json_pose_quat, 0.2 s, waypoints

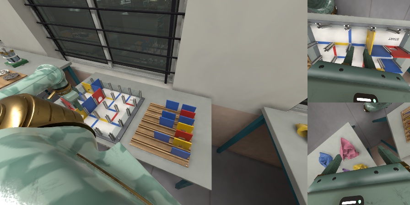R 403 -412 461, 0 0 -100, 0 100 0, 110. L 142 614 143, 0 0 -100, -19 98 0, 28. Base. Head 41 48. Camera 130 52 593, 51 44 -74, 65 -76 0
{"right": {"position": [0.403, -0.412, 0.461], "rotation": [0.002, -0.001, -1.000, 0.000], "gripper": 0.110}, "left": {"position": [0.142, 0.614, 0.143], "rotation": [0.001, -0.095, 0.995, 0.002], "gripper": 0.028}, "base": [0.000, 0.000, 0.000], "head": [0.708, 0.831]}

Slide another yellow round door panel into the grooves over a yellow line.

{"left": {"position": [0.170, 0.568, 0.143], "rotation": [0.003, -0.034, 0.999, -0.002]}}
